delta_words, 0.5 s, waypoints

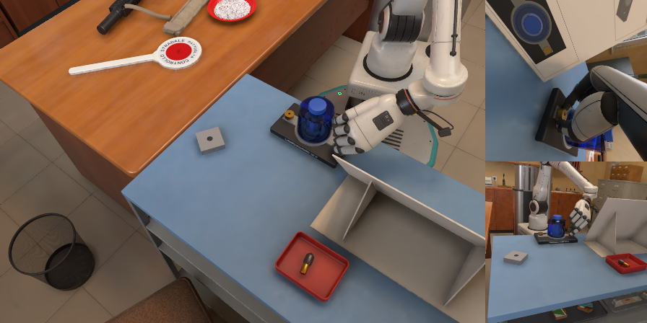R 221 880 656, -41 81 42, -74 -2 -67, 9, tips 20 45 176, 23 87 178, 9 64 89, -15 61 79, -31 60 72. Base. Camera 926, -5 82 56, 100 5 0

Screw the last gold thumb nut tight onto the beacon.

R up 1 tipaway 0 open 2t500498500i500501500m500500500r500501500l501500500 B500500500
